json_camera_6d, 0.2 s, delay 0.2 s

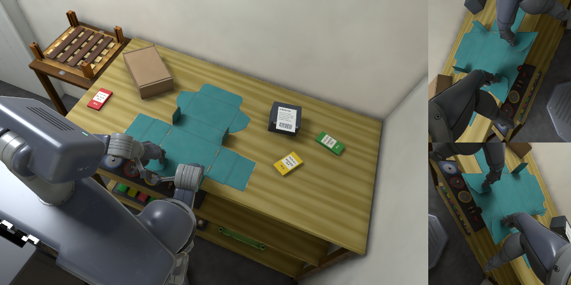R -82 158 1098, 7 68 73, -6 -73 68, 96, tips 15 -12 123, 21 107 124, 4 106 125, -13 107 122, -28 104 102. L -244 87 1128, -29 53 80, -77 37 -52, 96, tips 15 12 123, 20 -98 126, 4 -106 126, -13 -107 122, -28 -104 102. Base. Camera 1053, 7 -53 -85
{"right": {"position": [-0.082, 0.158, 1.098], "rotation": [-0.995, 0.096, 0.008, -0.065, -0.727, 0.683], "gripper": 0.096, "thumb": [0.015, -0.012, 0.123], "index": [0.021, 0.107, 0.124], "middle": [0.004, 0.106, 0.125], "ring": [-0.013, 0.107, 0.122], "little": [-0.028, 0.104, 0.102]}, "left": {"position": [-0.244, 0.087, 1.128], "rotation": [0.573, 0.764, -0.296, -0.767, 0.373, -0.522], "gripper": 0.096, "thumb": [0.015, 0.012, 0.123], "index": [0.020, -0.098, 0.126], "middle": [0.004, -0.106, 0.126], "ring": [-0.013, -0.107, 0.122], "little": [-0.028, -0.104, 0.102]}, "base": [0.000, 0.000, 0.000]}

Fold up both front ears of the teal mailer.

{"right": {"position": [-0.049, 0.155, 1.067], "rotation": [-0.996, 0.091, 0.001, -0.065, -0.718, 0.693], "gripper": 0.096, "thumb": [0.015, -0.012, 0.123], "index": [0.022, 0.109, 0.123], "middle": [0.003, 0.106, 0.125], "ring": [-0.013, 0.107, 0.122], "little": [-0.028, 0.104, 0.102]}, "left": {"position": [-0.273, 0.059, 1.109], "rotation": [0.569, 0.766, -0.299, -0.765, 0.360, -0.535], "gripper": 0.096, "thumb": [0.015, 0.012, 0.123], "index": [0.022, -0.093, 0.127], "middle": [0.004, -0.106, 0.126], "ring": [-0.013, -0.107, 0.122], "little": [-0.028, -0.104, 0.102]}, "base": [0.000, 0.000, 0.000]}
